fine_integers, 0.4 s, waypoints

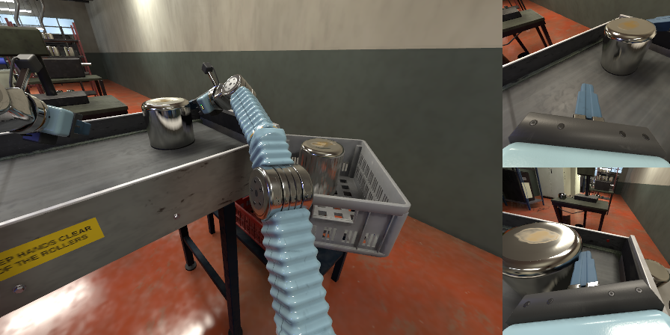R 734 -381 1017, 95 18 -27, 26 -92 28, 0. L 656 -63 1019, 72 -51 -47, -66 -72 -23, 0. Head -40 29. Camera 43 -60 1172, 67 -57 -48, -65 -76 0
73423,-38144,101703,23788,5943,18624,0,65618,-6319,101883,23122,-10862,15027,0,-7013,4980

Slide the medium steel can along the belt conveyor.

72708,-31883,101898,24253,7469,18271,0,69409,-5920,101410,22476,-9683,16291,0,-7005,4975
